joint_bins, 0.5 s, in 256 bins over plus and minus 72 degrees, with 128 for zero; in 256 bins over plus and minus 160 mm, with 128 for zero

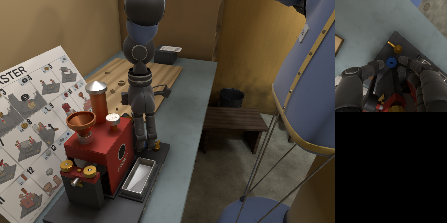R joints 109 5 -111 113 -61 9 80, 576 166 853, -1 7 -100, -47 88 6, 35, tips 0 -30 177, 15 28 178, -15 28 178. Torso joints 607. Camera 420 673 1293, 13 -83 -55, -98 -18 3

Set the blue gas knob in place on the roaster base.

127 128 127 128 129 126 128 59 128 128 128 128 128 128 128 128 128 128
